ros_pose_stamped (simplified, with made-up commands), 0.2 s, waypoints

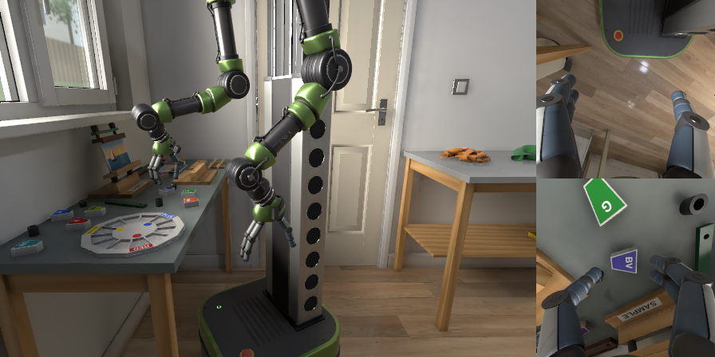R 287 -242 805, 2 1 -100, 86 51 2, 67, tips 0 -43 146, 12 41 147, -12 41 147. L 111 219 684, 0 0 -100, -100 5 0, 126, tips 0 75 145, 12 -74 147, -12 -74 147. Base. Camera 477 864 1089, -47 -84 -26, -87 49 -1
right_pose: {position: {x: 0.2865, y: -0.2420, z: 0.8045}, orientation: {x: 0.493, y: 0.870, z: 0.011, w: 0.005}}
right_gripper: {position: 0.0674}
right_thumb: {thumb_x: 0.0000, thumb_y: -0.0432, thumb_z: 0.1459}
right_index: {index_x: 0.0115, index_y: 0.0414, index_z: 0.1468}
right_middle: {middle_x: -0.0115, middle_y: 0.0414, middle_z: 0.1469}
left_pose: {position: {x: 0.1111, y: 0.2188, z: 0.6838}, orientation: {x: -0.688, y: 0.726, z: -0.001, w: 0.000}}
left_gripper: {position: 0.1261}
left_thumb: {thumb_x: 0.0000, thumb_y: 0.0752, thumb_z: 0.1454}
left_index: {index_x: 0.0115, index_y: -0.0741, index_z: 0.1465}
left_middle: {middle_x: -0.0115, middle_y: -0.0741, middle_z: 0.1465}
base: {forward: 0.0000, left: 0.0000, turn_left: 0.000}

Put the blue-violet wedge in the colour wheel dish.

right_pose: {position: {x: 0.2860, y: -0.2474, z: 0.7943}, orientation: {x: 0.515, y: 0.857, z: 0.010, w: 0.006}}
right_gripper: {position: 0.0680}
right_thumb: {thumb_x: 0.0000, thumb_y: -0.0434, thumb_z: 0.1459}
right_index: {index_x: 0.0115, index_y: 0.0417, index_z: 0.1469}
right_middle: {middle_x: -0.0115, middle_y: 0.0418, middle_z: 0.1469}
left_pose: {position: {x: 0.1110, y: 0.2189, z: 0.6838}, orientation: {x: -0.688, y: 0.726, z: -0.001, w: 0.000}}
base: {forward: -0.0002, left: 0.0000, turn_left: 0.000}
